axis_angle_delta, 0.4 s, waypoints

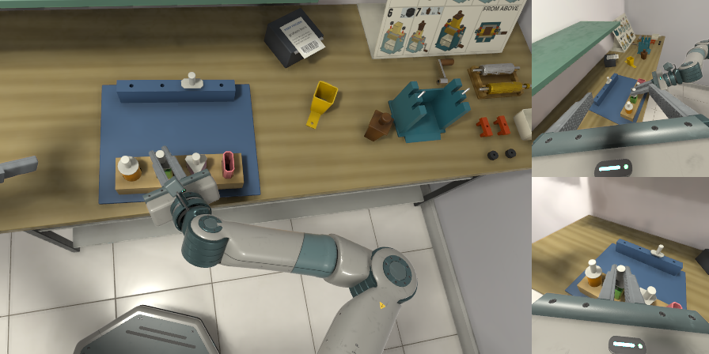R 593 59 986, 66 56 -50, 65 -76 0, 16. L 492 230 1218, 64 -57 -51, -65 -76 4, 128. Base. Camera 318 -108 1773, 34 -7 -94, 22 -96 16

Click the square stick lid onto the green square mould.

right position: -0.1 0.0 -0.6; rotation: 0.65 0.02 -0.76 0.3; gripper: 0.9
left position: 0.0 0.0 0.0; rotation: 0.30 -0.95 0.05 0.1
base: 0.0 0.0 0.0
